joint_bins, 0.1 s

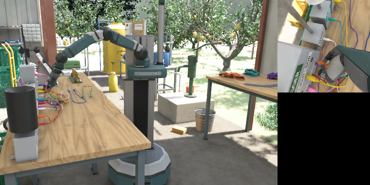R joints 58 57 63 34 130, 476 -638 95, 76 -34 -55, -63 -15 -76, 0, tips 18 36 107, 19 57 108, 7 45 62. Torso joints 657. Base. Camera 2001 -165 482, -96 8 -25, 8 100 1

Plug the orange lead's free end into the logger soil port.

128 132 119 138 126 0 128 128 128 128 128 128 128 128 128 128 128 128 128
